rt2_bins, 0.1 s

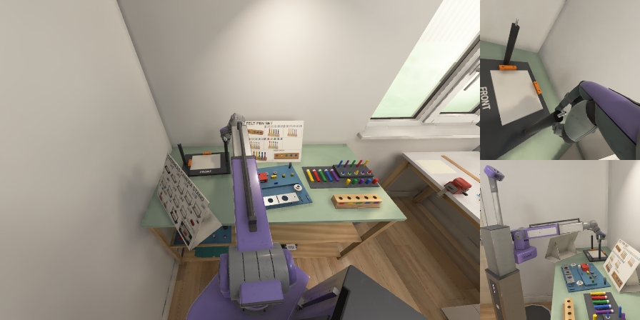R 647 -471 1023, 0 0 -100, 99 -16 0, 2, tips 9 33 122, 19 63 122, 6 35 80, -8 31 74, -18 32 65. Base. Head -49 44. Camera 11 107 1667, 48 -54 -69, -75 -66 0

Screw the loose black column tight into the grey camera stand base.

0 128 128 128 128 128 128 255 129 129 128 128 128 128 128 128 128 128 128 128 128 128 128 128 128 128 128 128
